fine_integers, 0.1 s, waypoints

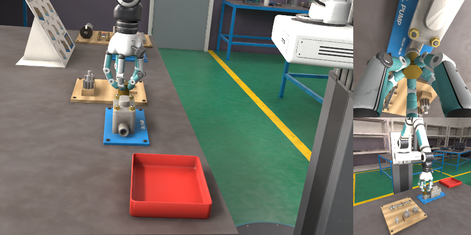R 580 58 99, 0 -1 -100, 94 -33 1, 25, tips 0 -19 145, 19 -6 146, 13 16 146, -13 17 146, -19 -6 146. Camera 346 1198 441, 6 -94 -35, -99 -10 9
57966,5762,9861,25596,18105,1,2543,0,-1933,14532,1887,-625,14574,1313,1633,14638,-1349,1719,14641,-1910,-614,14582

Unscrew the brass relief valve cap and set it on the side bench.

58043,5794,10007,20870,23401,2,1045,0,810,12660,-1761,564,11495,-1377,-1577,11429,1551,-1381,11241,1734,885,11483
